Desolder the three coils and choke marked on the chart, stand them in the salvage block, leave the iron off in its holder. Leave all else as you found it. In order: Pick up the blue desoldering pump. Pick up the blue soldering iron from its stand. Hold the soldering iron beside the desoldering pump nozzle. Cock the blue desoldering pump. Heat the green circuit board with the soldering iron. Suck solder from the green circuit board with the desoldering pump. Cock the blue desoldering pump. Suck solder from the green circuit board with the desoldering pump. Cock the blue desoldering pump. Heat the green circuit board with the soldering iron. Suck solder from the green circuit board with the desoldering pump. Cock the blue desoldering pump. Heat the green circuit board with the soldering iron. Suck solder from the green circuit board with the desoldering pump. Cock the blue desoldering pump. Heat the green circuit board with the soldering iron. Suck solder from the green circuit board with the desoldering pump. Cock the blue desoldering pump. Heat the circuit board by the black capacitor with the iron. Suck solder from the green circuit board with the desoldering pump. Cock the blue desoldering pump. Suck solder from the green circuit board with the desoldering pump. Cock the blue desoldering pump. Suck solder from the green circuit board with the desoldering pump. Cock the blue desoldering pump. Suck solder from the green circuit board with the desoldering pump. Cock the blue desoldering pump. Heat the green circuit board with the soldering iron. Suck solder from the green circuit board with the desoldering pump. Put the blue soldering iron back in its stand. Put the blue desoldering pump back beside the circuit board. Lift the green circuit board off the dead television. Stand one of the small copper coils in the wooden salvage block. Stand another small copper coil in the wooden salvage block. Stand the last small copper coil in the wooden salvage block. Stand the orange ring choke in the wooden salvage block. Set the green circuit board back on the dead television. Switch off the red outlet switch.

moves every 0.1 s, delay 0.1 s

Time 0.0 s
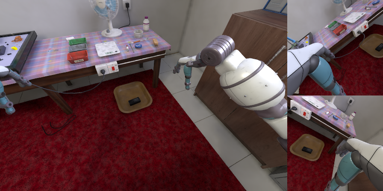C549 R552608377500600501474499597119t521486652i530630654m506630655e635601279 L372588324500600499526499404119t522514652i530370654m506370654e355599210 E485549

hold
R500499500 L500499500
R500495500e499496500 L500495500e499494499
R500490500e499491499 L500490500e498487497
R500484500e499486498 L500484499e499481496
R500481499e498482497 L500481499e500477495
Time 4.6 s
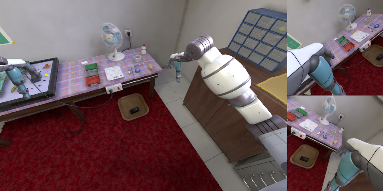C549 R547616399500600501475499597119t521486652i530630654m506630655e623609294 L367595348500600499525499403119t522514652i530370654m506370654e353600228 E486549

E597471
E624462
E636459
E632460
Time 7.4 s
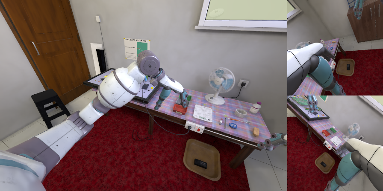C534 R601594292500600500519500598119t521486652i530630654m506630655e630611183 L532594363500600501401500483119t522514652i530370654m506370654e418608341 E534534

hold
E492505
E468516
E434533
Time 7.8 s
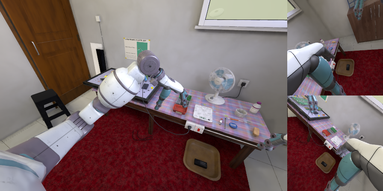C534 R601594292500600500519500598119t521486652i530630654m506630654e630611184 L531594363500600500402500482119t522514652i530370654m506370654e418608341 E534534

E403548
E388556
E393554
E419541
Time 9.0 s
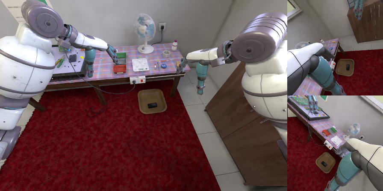C552 R548588342500600500461500592119t521486652i530630654m506630654e633605269 L450588361500600500429500430119t522514652i530370654m506370654e369602280 E500552

B502502500
B504504501
B506506502
B508508503
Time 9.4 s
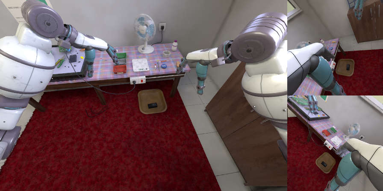C552 R548588342500600500461500592119t521486652i530630654m506630655e632605270 L450587362500600500429500430119t522514652i530370654m506370654e368602280 E500552

B510511503
B512513503
B514515504
B516517505
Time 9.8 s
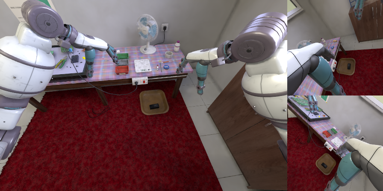C552 R548588342500600500461500592119t521486652i530630654m506630654e632605270 L450587361500600500429500430119t522514652i530370654m506370654e368602280 E500552

B518519505
B520521505
B522523506
B524525507
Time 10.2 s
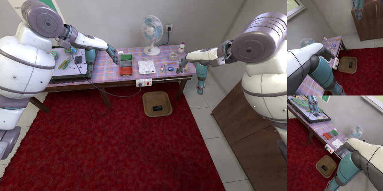C552 R548588342500600500461500592119t521486652i530630654m506630654e631605271 L450587361500600500429500430119t522514652i530370654m506370654e367602281 E500552

B526527507
B527529508
B528530508
B530532509
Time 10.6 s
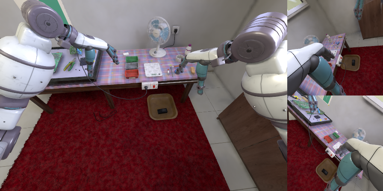C552 R548588342500600500461500592119t521486652i530630654m506630655e631605271 L450588361500600500429500430119t522514652i530370654m506370654e367601281 E500552

B532533509
B533535509
B534536509
B535538510
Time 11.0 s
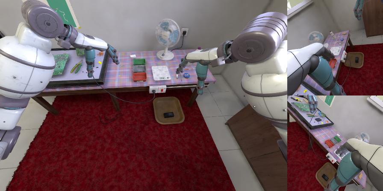C552 R548588342500600500461500592119t521486652i530630654m506630655e630605271 L450588361500600500429500430119t522514652i530370654m506370654e366602281 E500552

B536539511
B537540511
B538540511
B539541511
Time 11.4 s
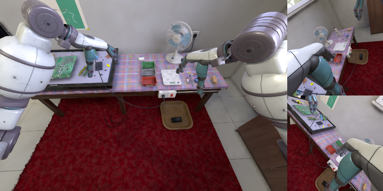C552 R548588342500600500461500592119t521486652i530630654m506630654e630605271 L450588361500600500429500430119t522514652i530370654m506370654e366602281 E500552

B540542511
B541543511
B541544511
B541544512
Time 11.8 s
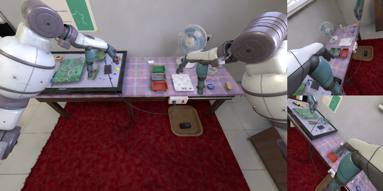C552 R548588342500600500461500592119t521486652i530630654m506630654e630605272 L450588361500600500429500430119t522514652i530370654m506370654e366602281 E500552

B541544512
B542544512
B542545512
B542545512
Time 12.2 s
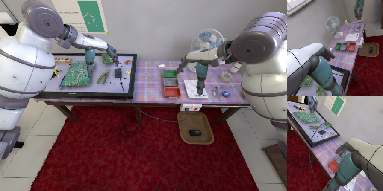C552 R548588342500600500461500592119t521486652i530630654m506630655e630605272 L450587361500600500429500430119t522514652i530370654m506370654e366602281 E500552

B542545512
B541544512
B541544512
B541543511
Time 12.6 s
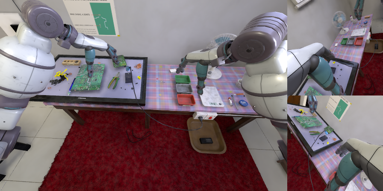C552 R548588342500600500461500592119t521486652i530630654m506630654e630605271 L450588361500600500429500430119t522514652i530370654m506370654e366601281 E500552

B540543511
B539542511
B539541511
B538540511
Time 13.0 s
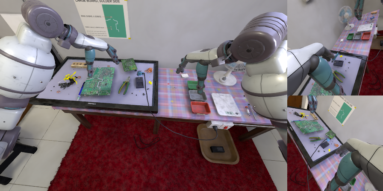C552 R548588342500600500461500592119t521486652i530630654m506630654e633605269 L450588361500600500429500430119t522514652i530370654m506370654e369601279 E500552

B537539511
L500500500 B536538510
B535537510
B533536509
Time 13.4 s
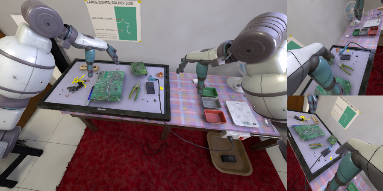C552 R548588342500600500461500592119t521486652i530630654m506630654e633605269 L450588361500600500429500430119t522514652i530370654m506370654e369601279 E500552

B532534509
B531533509
B530531509
B528530508
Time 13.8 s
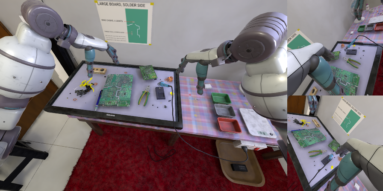C552 R548588342500600500461500592119t521486652i530630654m506630654e631605271 L450588361500600500429500430119t522514652i530370654m506370654e367601281 E500552

B526528507
B524526507
B523524506
B521522506
